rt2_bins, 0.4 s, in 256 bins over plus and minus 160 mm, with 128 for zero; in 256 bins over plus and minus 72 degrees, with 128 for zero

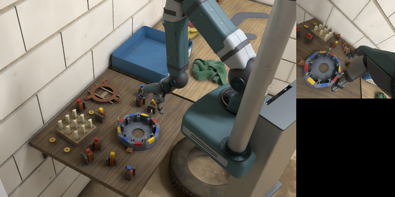R 420 54 197, 0 0 -100, 99 11 0, 96, tips 15 -12 123, 21 106 124, 4 106 125. Base. Camera -327 785 1214, 53 -50 -68, -66 -75 5

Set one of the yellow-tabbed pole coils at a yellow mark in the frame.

0 128 128 128 128 128 128 28 128 128 128 125 128 128 128 90 116 128 128 128
